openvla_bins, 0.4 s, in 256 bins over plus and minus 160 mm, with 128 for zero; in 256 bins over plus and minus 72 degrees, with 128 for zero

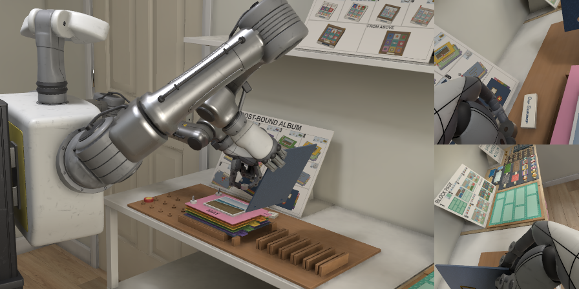R 153 30 1482, 42 39 82, 60 56 -57, 0, tips 17 43 133, 25 57 135, 6 57 135, -11 55 130. L 87 137 1855, -2 96 27, -99 1 -11, 10, tips 17 -32 122, 18 -69 123, 7 -48 68, -11 -46 61. Base. Camera 697, 3 -97 -26

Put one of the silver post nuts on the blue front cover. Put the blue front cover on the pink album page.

84 102 167 151 121 144 0 128 128 128 128 128 128 128 128 128 128 129 129 58 105 131 128 137 130 0 128 128 128 128 128 128 128 128 128 128 128 128 128 128 128
